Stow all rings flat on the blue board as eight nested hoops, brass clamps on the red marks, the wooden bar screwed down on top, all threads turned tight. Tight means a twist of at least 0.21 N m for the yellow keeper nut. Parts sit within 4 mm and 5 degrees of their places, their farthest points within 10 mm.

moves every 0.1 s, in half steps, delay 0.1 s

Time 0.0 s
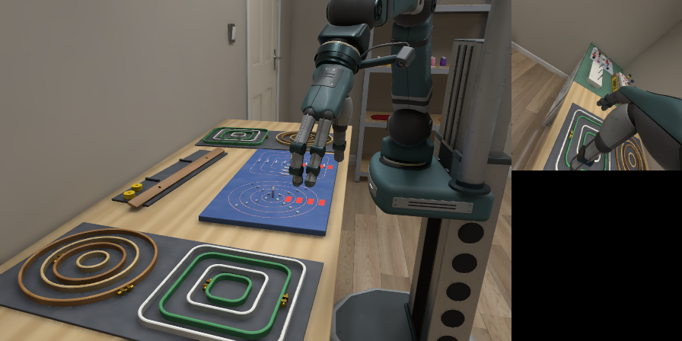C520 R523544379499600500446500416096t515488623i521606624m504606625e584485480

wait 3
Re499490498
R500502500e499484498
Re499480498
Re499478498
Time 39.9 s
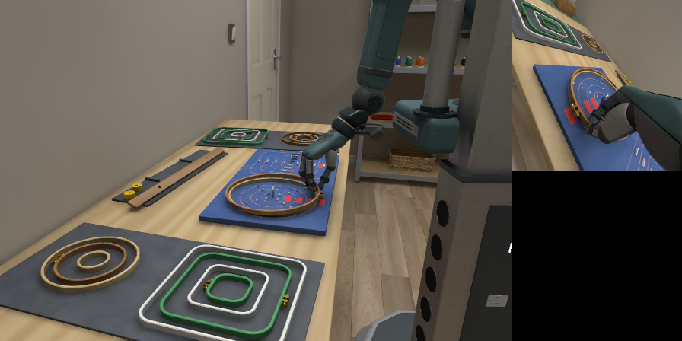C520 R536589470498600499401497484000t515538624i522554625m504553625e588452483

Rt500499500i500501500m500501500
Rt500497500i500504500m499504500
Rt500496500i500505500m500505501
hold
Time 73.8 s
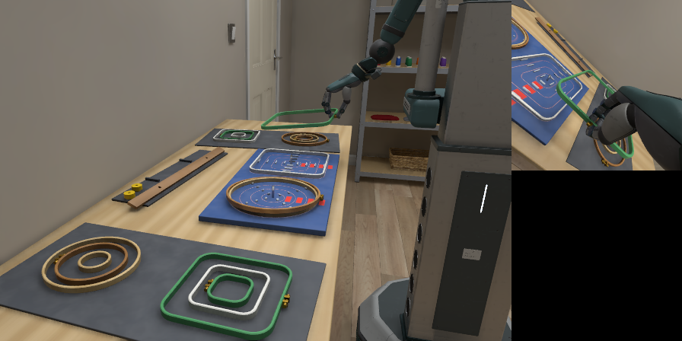C520 R563564562493600502404493525007t514536624i521559626m504558625e638437549

B445500500
B453500500
B463500500
B472500500
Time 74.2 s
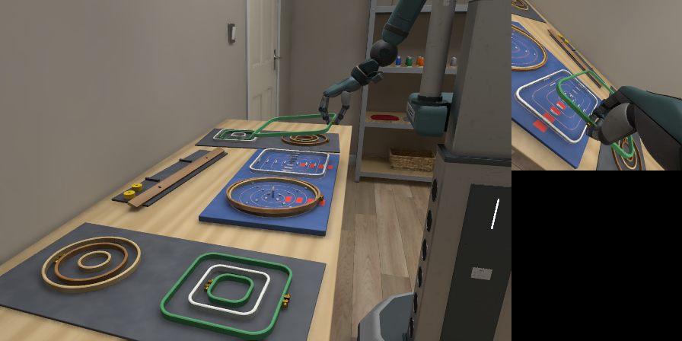C520 R558564540493600502404493525007t514536624i521559626m504558625e633437526

B483500500
hold
hold
hold
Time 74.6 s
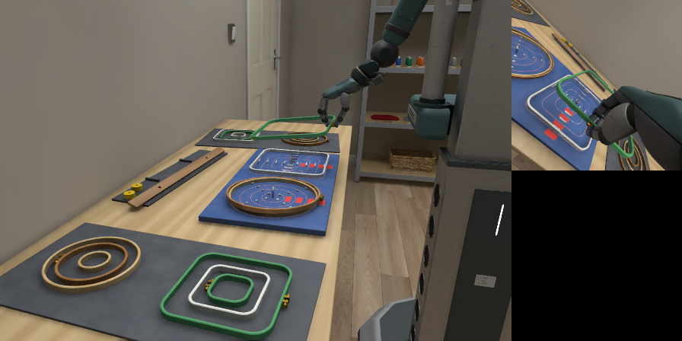C520 R556564533493600502404493525007t514536624i521559626m504559625e631437518

hold
hold
hold
hold
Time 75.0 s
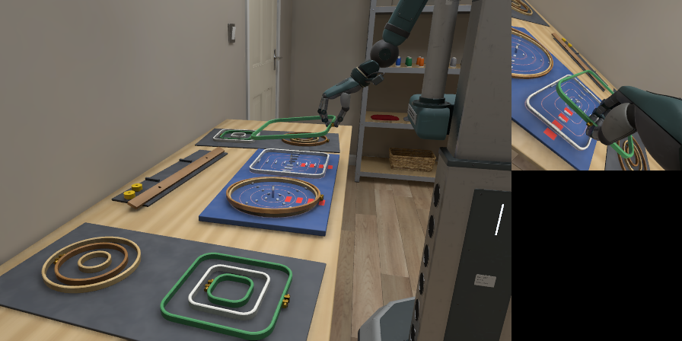C520 R556564534493600502404493525007t514536624i521559626m504558625e631437518

hold
hold
R497508493500498500500
R494522483500496500500
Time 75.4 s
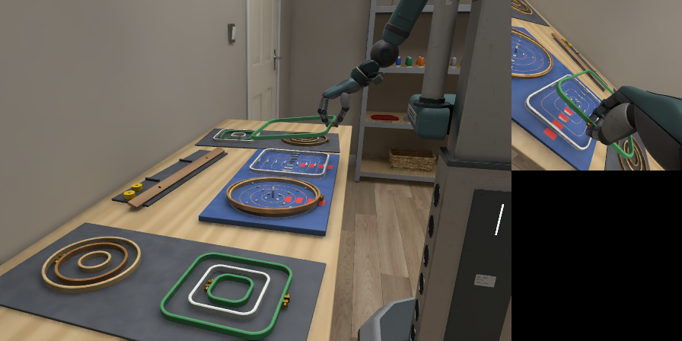C520 R556564534493600502403493525007t514536624i521559626m504558625e631437518

R488542468498494501500
R484554459498492501500
R484556459498492501500
R489550466498494501500
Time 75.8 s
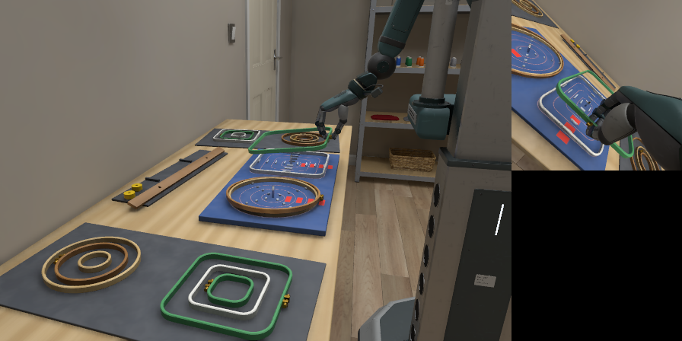C520 R553573527493600500402493520007t514536624i521559626m504559625e621441519

R494542479498496501500t503514496i499487495m501495498
R499538492t503511497i499488495m501496498
R503536497499500498500t502509498i500490496
R504532499498500494500
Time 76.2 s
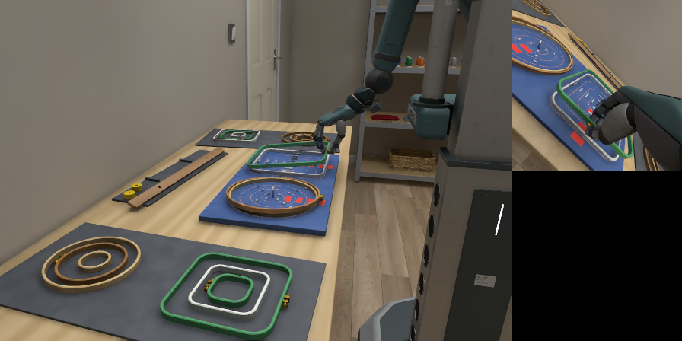C520 R552581524493600499402494518008t515536624i521559626m504559625e610447519

R504526499m500497499
R504520499500500496500t502511497
R504518499t501508497i499498500
R502518499
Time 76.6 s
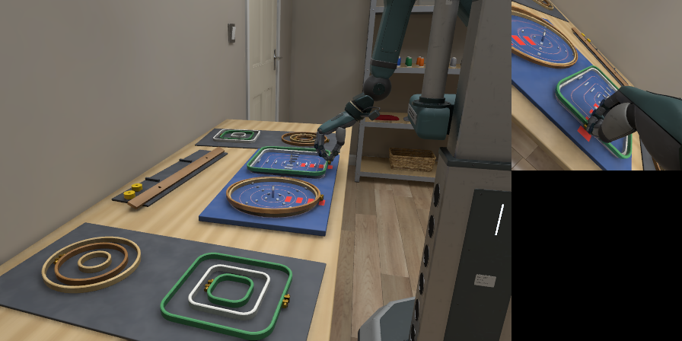C520 R553587523497600498402497518000t516541623i521551622m504556624e606450519

R500514500499500498500t500502499i500503501m500502500
R500504500t500493501i500508501m500506501
Rt500487502i500511502m500509502
Rt500488502i500511502m500509502
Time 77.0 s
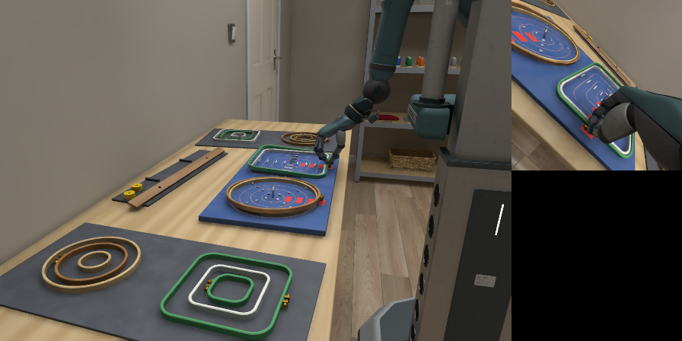C520 R554590523498600498402499518002t515539623i521555624m504557623e604452519

Ri501511502m500509502
Rt500497500i501511502
Ri500503500m500501500
Ri500499500m500499500
